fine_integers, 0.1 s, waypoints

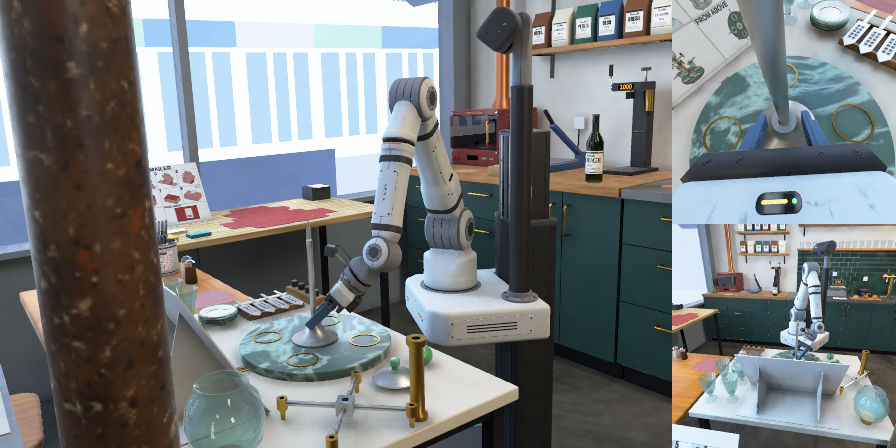R 448 245 70, 69 -22 -69, -31 -95 0, 49. Base. Camera 495 1560 557, -8 -98 -20, -99 9 -5
44802,24511,7018,27471,-4315,11784,4864,0,0,0

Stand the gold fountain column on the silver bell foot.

44812,24493,7038,27555,-4189,11790,6155,-10,7,8
